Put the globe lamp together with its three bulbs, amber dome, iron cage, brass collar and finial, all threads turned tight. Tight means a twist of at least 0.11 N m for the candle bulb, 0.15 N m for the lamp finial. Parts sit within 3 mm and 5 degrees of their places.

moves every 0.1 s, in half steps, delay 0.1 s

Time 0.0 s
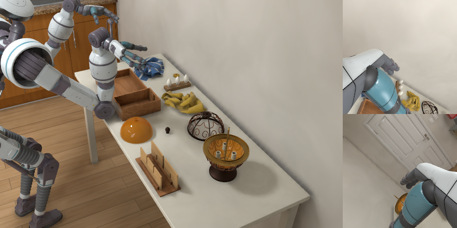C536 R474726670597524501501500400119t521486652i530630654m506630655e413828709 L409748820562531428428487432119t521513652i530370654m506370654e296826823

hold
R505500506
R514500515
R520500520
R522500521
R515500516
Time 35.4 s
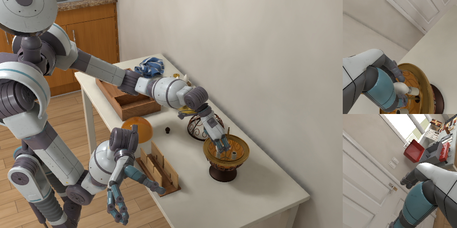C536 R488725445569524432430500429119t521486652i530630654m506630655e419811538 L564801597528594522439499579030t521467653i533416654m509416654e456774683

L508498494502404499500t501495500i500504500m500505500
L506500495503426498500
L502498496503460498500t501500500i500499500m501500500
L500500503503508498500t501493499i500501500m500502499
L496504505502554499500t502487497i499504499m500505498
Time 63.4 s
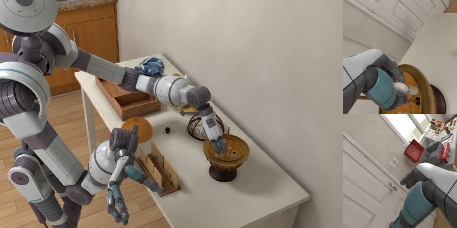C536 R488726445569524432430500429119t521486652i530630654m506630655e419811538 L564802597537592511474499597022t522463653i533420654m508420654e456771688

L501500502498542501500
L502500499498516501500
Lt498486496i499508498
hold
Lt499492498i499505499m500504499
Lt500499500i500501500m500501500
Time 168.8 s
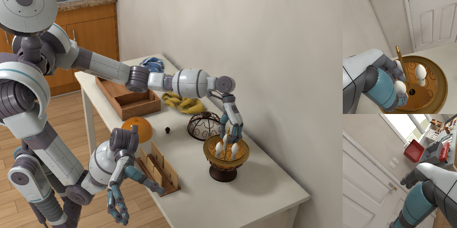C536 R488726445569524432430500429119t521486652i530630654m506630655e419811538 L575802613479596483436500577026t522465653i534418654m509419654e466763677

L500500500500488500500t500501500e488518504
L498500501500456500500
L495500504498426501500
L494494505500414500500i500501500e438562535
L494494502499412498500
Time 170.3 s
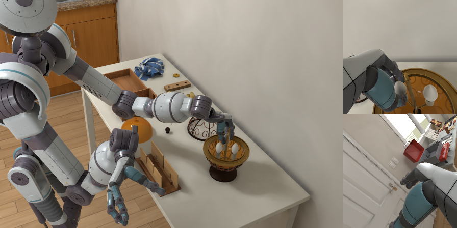C536 R488726445569524432430500429119t521486652i530630654m506630655e419811538 L574801612523596484444499417024t520465652i533420654m509420653e453786656

L505506509502588499500i499507499
L507506509502604499500i499507498e484488611
L508504507499606498500e495472605
L508504504497602500500
L507502502497598500500
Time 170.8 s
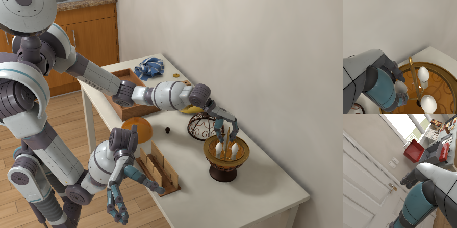C536 R487725445569524432430500429119t521486652i530630654m506630655e419811538 L574802612508596475404500472023t522464652i534420654m509421653e450784676

L506502501499594498500
L507502499497592500500t498486497
L506502498497590500500
L504502495497590500500t495487497i499509498
L504500495497578500500e559436465
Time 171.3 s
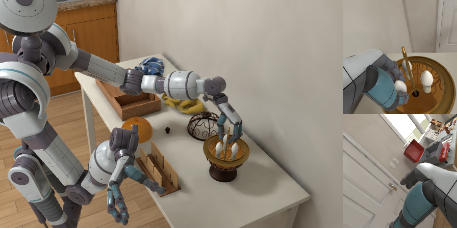C536 R488726445569524432430500429119t521486652i530630654m506630655e419811538 L575802613485596478418500557022t526463653i534419654m508422652e458771683

L501500494497546500500
L499498498t494489496i499507498m500502499
Lt494486496i499508498m500502500
Lt493487496
Lt496492498i499505499m501502500
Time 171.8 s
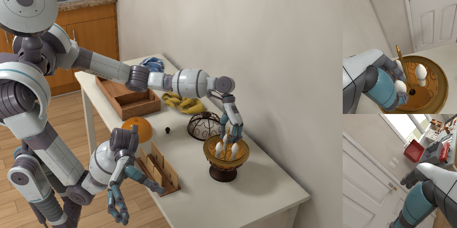C536 R488726445569524432430500429119t521486652i530630654m506630655e420811538 L575802613479596482436501577022t524463653i534419654m508422653e466763679

Lt500499500i500501500m500501500
L499500498t501501500i500499500m500500499
L499500498501502502500m500499500
Lt500501500i500499500
Li500499500m500499500
L497498500500488500500e486518501
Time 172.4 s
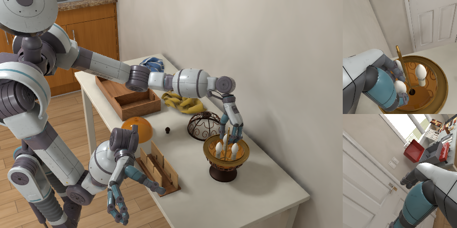C536 R488726445569524432430500429119t521486652i530630654m506630655e420811538 L575802613479596483436500577026t525465653i534418654m508420653e466762678

L496498501500454500500e455566497
L495496504500424500500t497501500m501496501e434590503
L494498505500410500500i500504500
L495494504500408500500
L497496502500412500500t499497500i499501500m501500501
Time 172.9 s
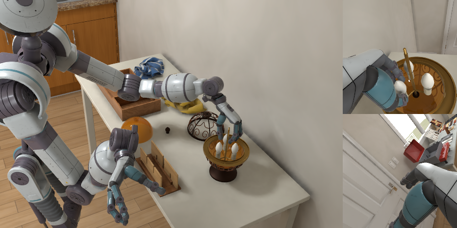C536 R488725445569524432430500429119t521486652i530630654m506630655e419811538 L574801613490596474406499535029t522466653i534418655m509416654e456777679

L498500501500440500500t500488497i499504498m500505499
L500502500502478499500t501479494i498508497m500509497
L503504500502524499500t502477493i498511497m499510497
L505508504502560499500
L508508504500578497500i499512497
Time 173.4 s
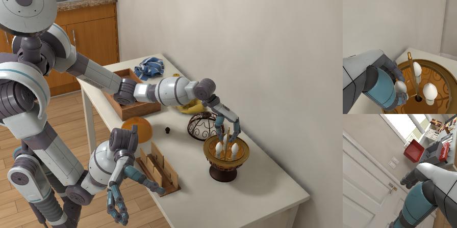C536 R487725445569524432430500429119t521486652i530630654m506630655e419811538 L574801613496596473401500514022t523462652i533419654m508420653e451782678

L508508501499582498500t499479493
L508506497500584500500t495479493i499513496m501504498
L505506494500582500500
L505504496500556500500t490480493
hold
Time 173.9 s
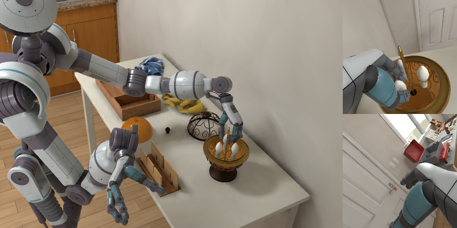C536 R488726445569524432430500429119t521486652i530630654m506630655e419811538 L575802613480596482433500574019t531460652i534420654m508422652e463768677

Lt487480493i498511497
hold
Lt494485495i499509498m501504499
Lt495494498i500504499m500502499
Lt500501500i500500499m500500499
L500502500i500499500m500499500
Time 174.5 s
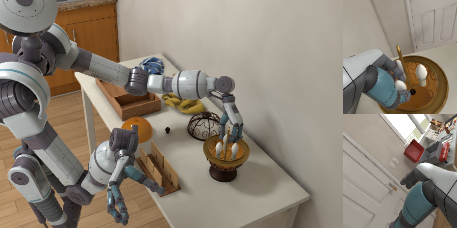C536 R488726445569524432430500429119t521486652i530630654m506630655e419811538 L575802613479596482436500576020t532461652i534419654m508421652e465765675

Lt499501500
Li500499500m500499500
Lt498502500i500499500m500498500
Lm500498500
L500498500i499499500
L500484500m500499500
L500462500
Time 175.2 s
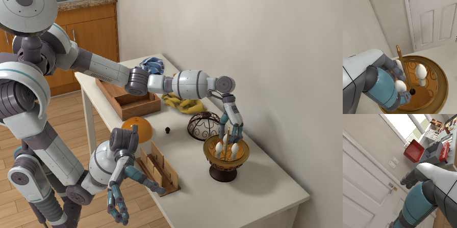C536 R488726445569524432430500429119t521486652i530630654m506630655e419811538 L575802613479596483436500577026t531464652i534416654m508418652e466765675

L500434500i500501500
L500412500t496503500m500499501
L500402500t494504501i500500501m501499502
L498404501t493504501m501498502
L498422501t494503500i500499500
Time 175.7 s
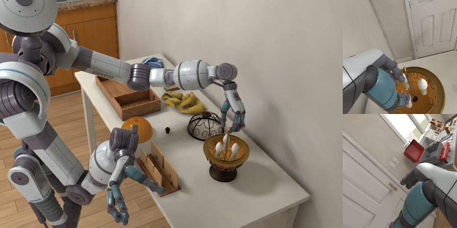C536 R488725445569524432430500429119t521486652i530630654m506630655e419811538 L575782613479596483436500577030t527467653i534416655m508417654e468760676

L500446500i500499500
L500474500t498501500m500499500
L500490500
hold
Lt499500500
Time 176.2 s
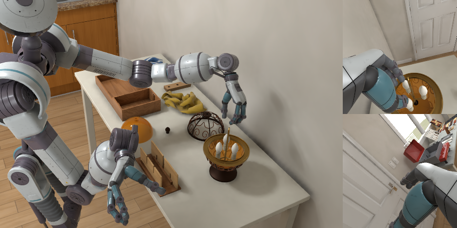C536 R488726445569524432430500429119t521486652i530630654m506630655e419811538 L575772613479596483436500577033t522469653i534415655m509415654e471755677

hold
Lt499504501i499494501m500503498
Lt499517503i496481503m498518486
Lt500530502i493468502m498526466
Lt501533499i493464497m500523452
Lt501529496i493476495m501512461
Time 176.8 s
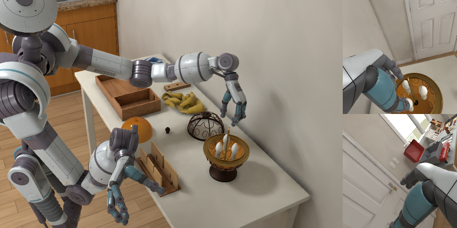C536 R488726445569524432430500429119t521486652i530630654m506630655e419811538 L575772613479596483436500577049t521484656i530396658m507433638e471755677

Li494488496m501504477
Lm501503491
Lm500501493
hold
L498500501t500495501i500502500
